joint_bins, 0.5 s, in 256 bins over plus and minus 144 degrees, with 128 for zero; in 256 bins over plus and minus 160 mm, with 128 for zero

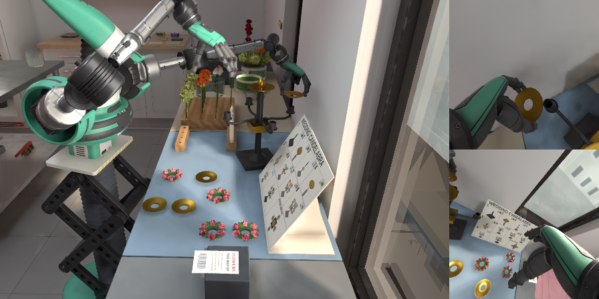R joints 126 28 -75 94 -94 103 -115, 451 -40 470, -1 0 -100, 100 0 -1, 96, tips 15 -12 123, 21 106 124, 4 106 125, -13 107 122, -28 104 102. L joints 101 47 -79 56 72 -72 23, 671 398 277, -2 -1 -100, -97 -23 2, 77, tips 15 -2 124, 24 -94 126, 6 -94 125, -10 -43 56, -22 -42 51. Torso joints 292. Base. Camera 718 -1024 743, -20 86 -46, 97 23 1

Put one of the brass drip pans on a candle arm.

128 128 128 128 128 128 128 255 128 128 128 128 128 128 128 128 128 128 128 128 128 128 128 127 119 129 116 132 122 125 165 128 128 128 128 128 128 128 128 128 128 128 128 128 128 128 128 128 128 128
